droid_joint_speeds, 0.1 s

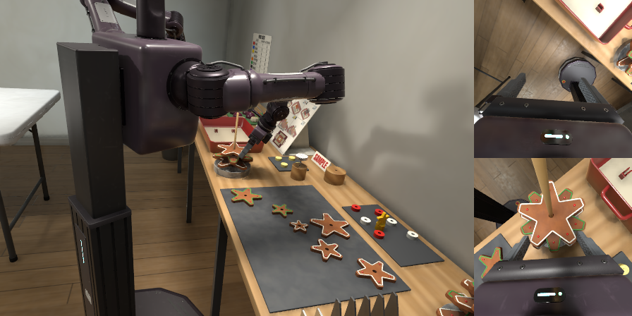R joints 97 28 -109 94 -54 27 -137, 458 -5 100, -22 42 -88, 89 46 0, 98. L joints -1 129 2 117 -70 34 127, 384 403 255, 0 0 -100, 5 -100 0, 110. Torso joints 766. Base. Camera -368 -758 555, 66 64 -40, 72 -68 10

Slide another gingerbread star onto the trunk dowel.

[0.00, 0.00, 0.00, 0.00, 0.00, 0.00, 0.00, 0.00, 0.00, 0.00, 0.00, 0.00, 0.00, 0.00, 0.00, 0.00, 0.000, 0.000, 0.000, 0.00]
